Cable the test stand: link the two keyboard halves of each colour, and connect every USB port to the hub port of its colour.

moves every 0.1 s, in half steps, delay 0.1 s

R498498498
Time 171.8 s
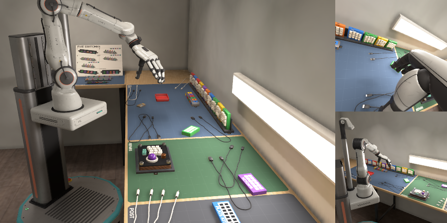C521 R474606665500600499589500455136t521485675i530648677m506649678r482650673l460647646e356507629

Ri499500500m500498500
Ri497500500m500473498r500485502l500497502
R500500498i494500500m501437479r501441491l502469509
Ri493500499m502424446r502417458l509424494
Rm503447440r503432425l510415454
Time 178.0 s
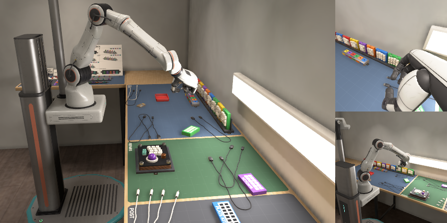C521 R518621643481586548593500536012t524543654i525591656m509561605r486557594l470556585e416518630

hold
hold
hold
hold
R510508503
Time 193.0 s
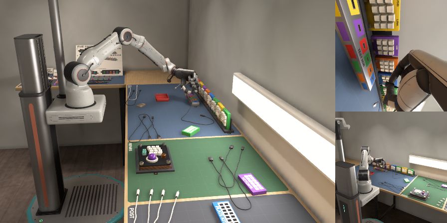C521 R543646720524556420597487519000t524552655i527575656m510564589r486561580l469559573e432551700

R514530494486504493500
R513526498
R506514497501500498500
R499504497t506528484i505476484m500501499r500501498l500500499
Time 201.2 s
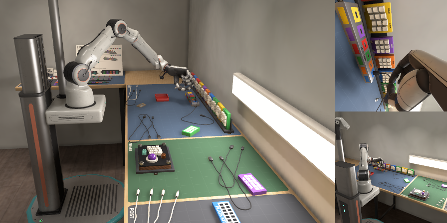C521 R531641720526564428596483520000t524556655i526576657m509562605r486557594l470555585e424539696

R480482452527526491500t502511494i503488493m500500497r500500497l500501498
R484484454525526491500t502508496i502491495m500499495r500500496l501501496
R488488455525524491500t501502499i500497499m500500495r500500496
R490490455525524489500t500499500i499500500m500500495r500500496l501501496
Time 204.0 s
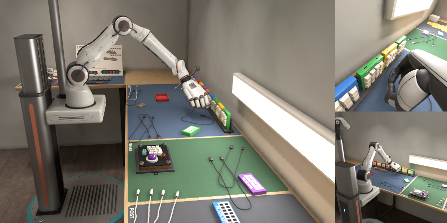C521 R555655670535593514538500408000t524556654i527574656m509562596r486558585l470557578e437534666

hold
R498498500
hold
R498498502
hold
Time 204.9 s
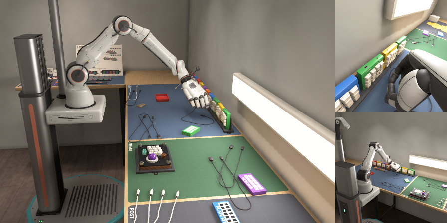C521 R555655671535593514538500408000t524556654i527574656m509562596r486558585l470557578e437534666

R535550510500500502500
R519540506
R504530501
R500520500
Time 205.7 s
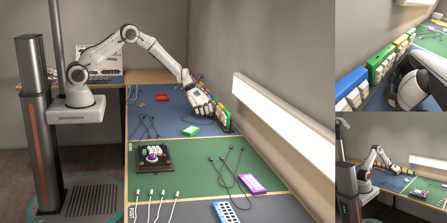C521 R562668673534593514538500408000t524556654i527574656m509562596r486558585l470557578e445544669

R476498487
R474498485
R472498483
R470498484t502512494i502488493m500500501r500500501
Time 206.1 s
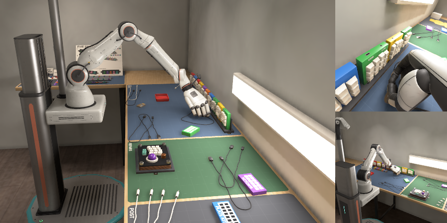C521 R556668670534593514538500408000t524556654i527574656m509562596r486558585l470557578e443541668

R470498484t504523488i505479486m500500499r500501500l500501499
R472498483t504523487i505478485m500501497r500501497l500501497
R474500485m500500496r500501496
R478500489t504518490i504482488m500500496r499501496l500501497
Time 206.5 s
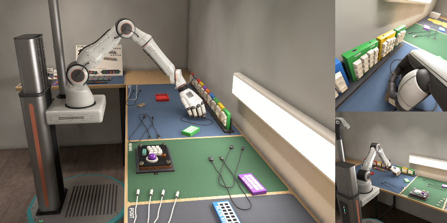C521 R550668667534593514538500408000t524559653i527573655m509563594r486559584l469558576e440537666

R483500492t503514493i503486492m500500496r499501496l500501497
R489496493t502511495i502488494m500501496l500501497
R498488496i502488493m500502498r500502498l500501498
R504478501t502512494
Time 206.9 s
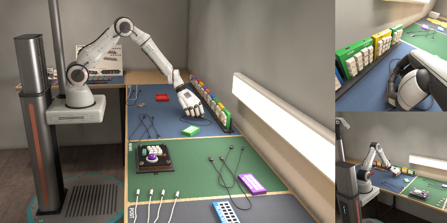C521 R547668665534593514538500408000t524559653i530573656m509563589r485560580l469559572e438535665

R504464503t502516492i497486491
R502456502t502519490i495486491
R500468500t503521488i497482488
Rt505523486i502478484
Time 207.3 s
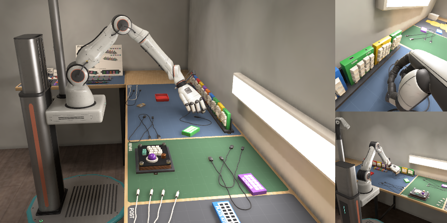C521 R549660666534593514538500408000t523559653i529572656m509564589r486562579l468560572e436532665

R500500500l501500501
Ri504479485m500500499r500500499l501500500
Rt506519489i504482487m500501496r500501497l500501498
Rt505515491i504485490
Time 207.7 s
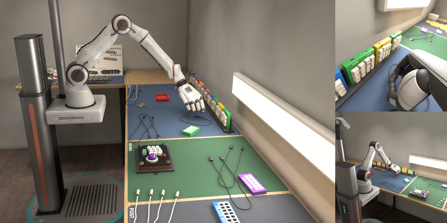C521 R549660666534593514538500408000t522559653i527572656m509564588r486561579l469560572e435532664

Rt504512492i503488491m500501496r500501497l500501498
R498498496t504507495i503493494m500501497r499501497l500501498
Rt503503498i502498498m500501497l500501498
Rt502498501i501502501m500502498l500501498
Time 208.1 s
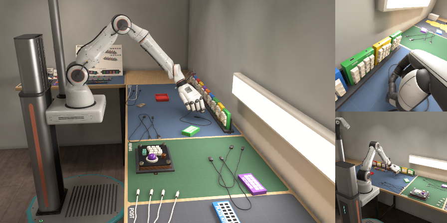C521 R549660666534593514538500408000t523559652i529573655m510566583r486562575l467561569e435532664

Rt501496501i499504501m500499504r500500502l501499503
Rm500498508r501499506l502497506
R500490498498498496500t500497500i500503500r500500505l501497505
R500474496495496495500t500494501i499507501m499499508r500497508l501497507
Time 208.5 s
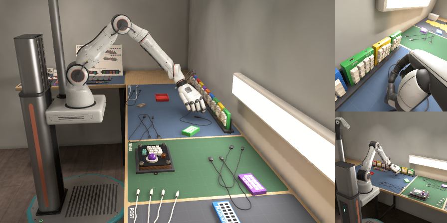C521 R549660666534593514538500408000t524555653i528577656m510564589r486561579l468559572e435532664

R500466496491490489500t500489501i498513501m499499508r501495508l502496507
R499472494484482486500t500489501i497512500m500497512r500498506l501498506
R497480492480476484500m500499511r500500503
R499484492480474482500t500498501m500500507r499500503l500500502
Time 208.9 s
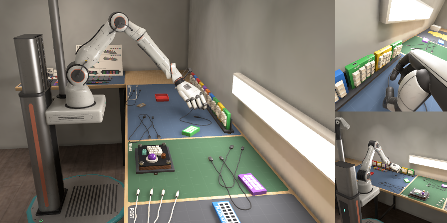C521 R549654665541591509547488413010t524544654i526590657m509561601r486558588l469556580e432529664

R499486492482472482500i499500500l501500502
R501486492486470482500i500499500r500500503l501500502
R501486490490468481500i500499500r500500503l501500503
R499490490492468483500i500499500r500500503
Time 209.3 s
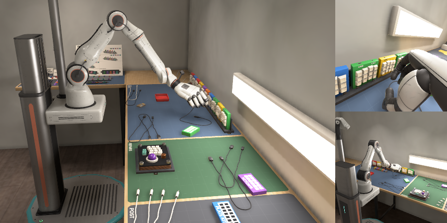C521 R550651663550586508563470428012t524543655i525591656m509562605r486557591l470556582e430527662

R499490490496468486500
R501490490500466488500t501501499
R500492488503464490500
R500494488505466491500t500501500
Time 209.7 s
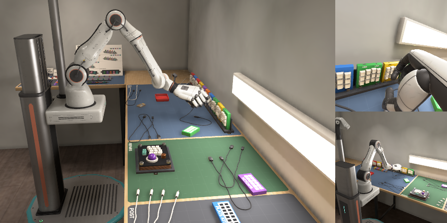C521 R551649662555582518575462447011t524543654i525590656m509562605r486557593l470555584e430526656

R500494488507466493500
R500494488507464495500
R502494488508464499500
R503494490506464501500
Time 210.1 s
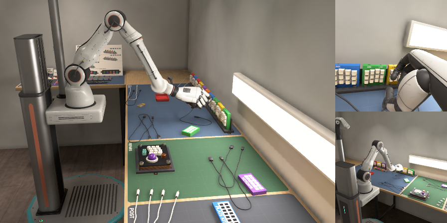C521 R551648661550579535585460466011t524544655i525590656m509562605r486557593l470555584e431526647

R503494490504464503500
R502494488502464504500
R502496488499464506500
R503496490495464509500
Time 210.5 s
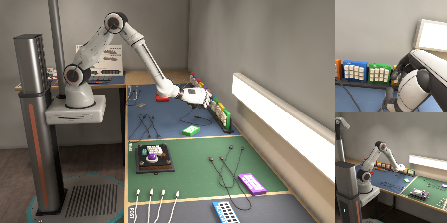C521 R550648660537579549593464490011t524544655i525590656m509562605r486557593l470555584e433529638

R503498492491464509500
R505498491485466510500
R503498492483468510500
R503498494479470509500
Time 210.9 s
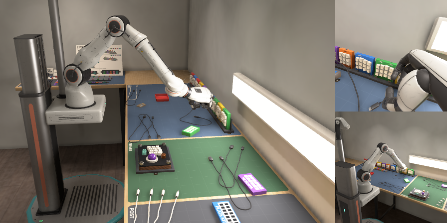C521 R550648658517586549594471517011t524544655i525590656m509562605r486557593l470555584e436532633

R501502494477472509500
R500502498475474511500
R500502498473476511500
R500506498471478510500
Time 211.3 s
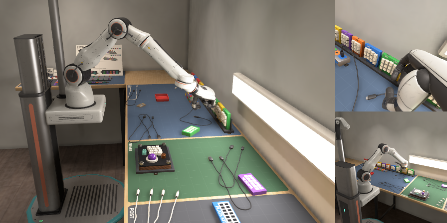C521 R550649656501594535590484540011t524544655i525590656m509562605r486557593l470555584e439535633

R500512496471480510500
R500520496479486509500
R501524496487492506500
R500516498
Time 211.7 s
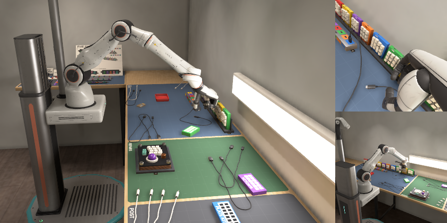C521 R550654654491598518585499553011t524544655i525590656m509562605r486557593l470555584e442537636

R498502500498500500500
hold
hold
hold
hold
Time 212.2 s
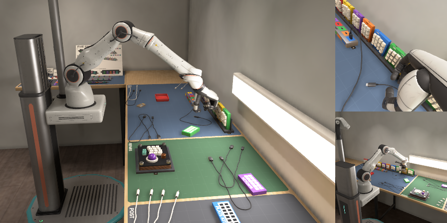C521 R550655654490598516585500553011t524544655i525590656m509562605r486557593l470555584e443539636

hold
R498498502
hold
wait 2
R493504507500486500500
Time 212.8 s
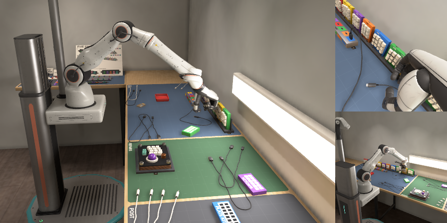C521 R550655654490598516585500553011t524544655i525590656m509562605r486557593l470555584e443539636

R488508518500472500500
R487512522500468500500
R485512522500470500500
R479522527500470500500
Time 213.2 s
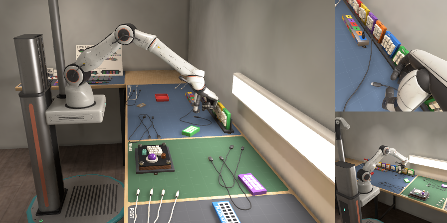C521 R548657658487598513573500569011t524544655i525590656m509562605r486557593l470555584e446542636

R478530533502470500500
R483536528502468500500
R492532515500472500500
R495528505500482500500
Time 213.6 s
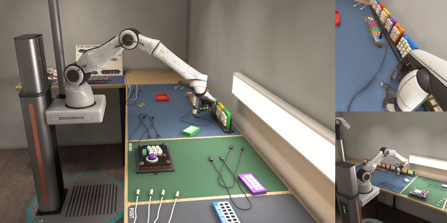C521 R544664664485598510554500584011t524544655i525590656m509562605r486557594l470555584e450548638

R496520500
R498512500
R500506500
hold
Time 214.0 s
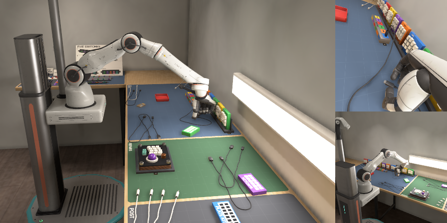C521 R544668664484598509550500587011t524544655i525590656m509562605r486557594l470555584e453552638

hold
R498502500
R498504500
hold
Rt500501500m500500499
Rt500503499i500496499m500500496r500500497l500500498
Rt501506498i501494498m500499495r500500496l501500496
Ri501494498m500500495r500500496l501501496
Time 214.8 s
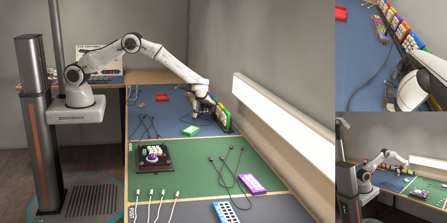C521 R544669664484598509550500587009t524545654i525589656m509562604r486557593l470556584e453553638

Rt500504499i500496499m500500495r500500496l501501496
Rt500503500i500497499m500500496r500500496l501501496
Rt500503500i500497500m500500496r500501496
Rt500503500i500497500m500500496r500501496l500501497
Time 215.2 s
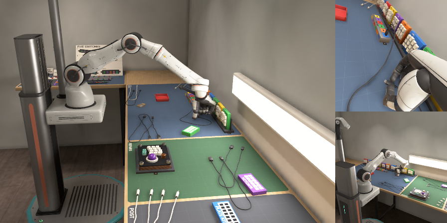C521 R544669664484598509550500587000t525551652i526583654m509561597r486557587l470557578e453553638

Rt500503500i500497500m500500496r500501496l500501497
Rt500501501i500499501m500501497
R498498498t500502500i500499500m500501500r499502499
R498492498t500503500i500498500m500501502r499501502l500500502
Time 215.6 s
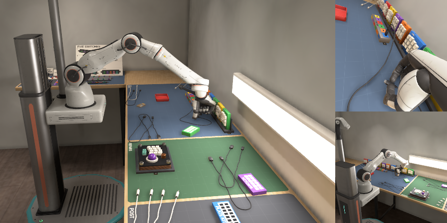C521 R544669664484598509550500587000t525552653i526581655m509562592r486558582l470558575e453553638

R498484500t500502500m500500504r499500503l500499503
R498472500t500503499i501497499
R498466500t500504499i501495499m500500501l501500500
R498474500i501495498m500501498r500501498l501501499
